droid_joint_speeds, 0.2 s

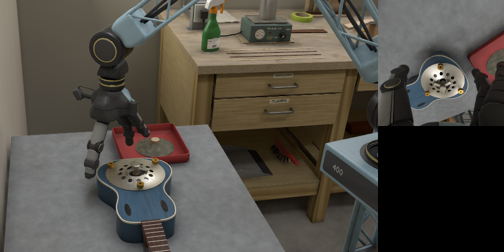R joints 18 34 -18 100 14 48 99, 644 -345 104, 1 1 -100, -78 -63 -1, 152, tips 0 -90 176, 30 124 157, 0 88 179, -30 122 160. Torso joints 507. Camera 1017 730 780, -42 -78 -46, -89 45 7

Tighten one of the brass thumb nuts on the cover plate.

[0.05, -0.04, 0.06, 0.05, -0.06, -0.02, -0.25, 0.00, 0.000, 0.004, -0.005, 0.000, 0.009, -0.004, 0.000, 0.006, -0.008, 0.000, 0.000, 0.000, 0.000]
